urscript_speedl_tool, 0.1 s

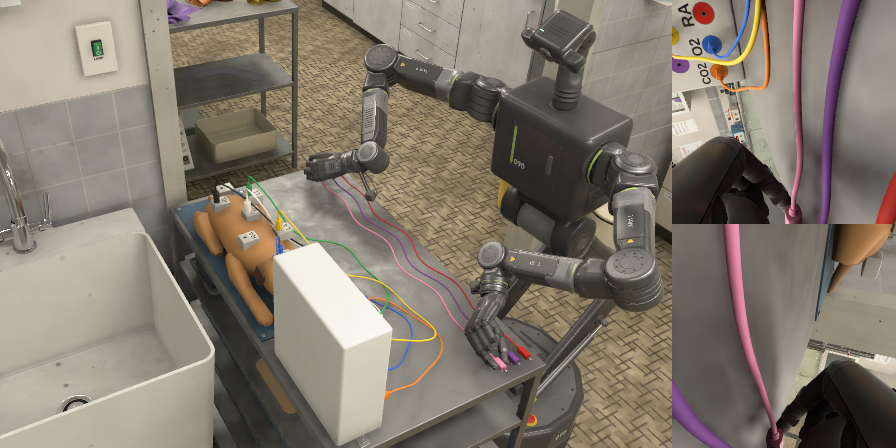R -19 1129 1736, -33 54 77, -91 2 -41, 3, tips 15 34 125, 15 61 126, 7 44 74, -10 40 66, -22 39 60. L 384 1128 1035, 43 54 -72, 87 -2 50, 3, tips 15 -33 125, 16 -59 126, 6 -43 74, -10 -40 66, -21 -39 59. Base. Camera 1141, 2 60 80, 100 -4 0

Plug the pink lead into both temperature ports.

speedl(in_tool([0.000, 0.000, 0.000, 0.00, 0.00, 0.00]), a=5) # right
rq_move(255) # right
set_thumb([0.011, 0.108, -0.063]) # right
set_index([0.021, -0.100, -0.060]) # right
set_middle([0.000, 0.000, -0.010]) # right
set_ring([0.000, 0.000, -0.010]) # right
set_little([0.000, 0.000, -0.010]) # right
speedl(in_tool([0.000, 0.000, 0.000, 0.00, 0.00, 0.00]), a=5) # left
rq_move(255) # left
set_thumb([0.015, -0.125, -0.054]) # left
set_index([0.022, 0.113, -0.058]) # left
set_middle([0.001, 0.001, -0.023]) # left
set_ring([0.001, -0.004, -0.020]) # left
set_little([0.001, 0.000, -0.018]) # left
set_base([0.000, 0.000, 0.00])
